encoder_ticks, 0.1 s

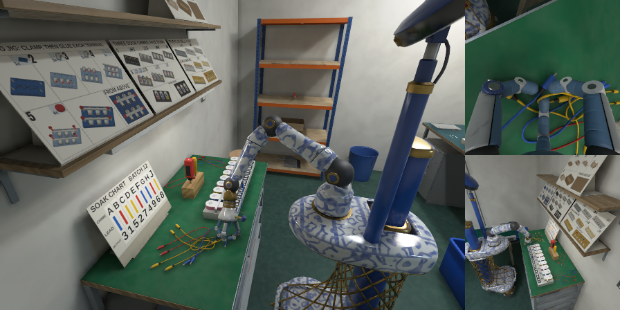R joints 30 63 36 105 -3 24 -39, 496 118 6, -2 51 -86, 85 46 26, 18, tips 0 -17 132, 16 10 133, -12 10 132. Torso joints 589. Base. Camera 266 919 837, 21 -87 -43, -97 -24 0
2387,2763,2455,3246,2018,2320,1603,18,0,-17,132,16,10,133,-12,10,132,589,0,0,2048

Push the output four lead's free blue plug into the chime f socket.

2389,2767,2455,3245,2017,2317,1601,22,0,-19,134,16,10,133,-19,7,134,589,0,0,2048
